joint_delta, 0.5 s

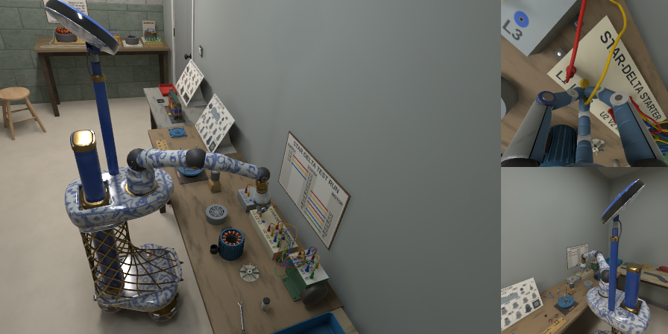R joints 49 64 42 61 -40 62 61, 612 -303 105, 11 -1 -99, 32 -95 4, 0, tips 0 -9 145, 8 4 145, -5 3 144. Torso joints 585. Base. Camera -66 -1369 1302, 38 71 -59, 91 -40 11

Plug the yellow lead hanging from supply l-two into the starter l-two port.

R501524511493478498507520t500520487i473485479m525486480 B500500500
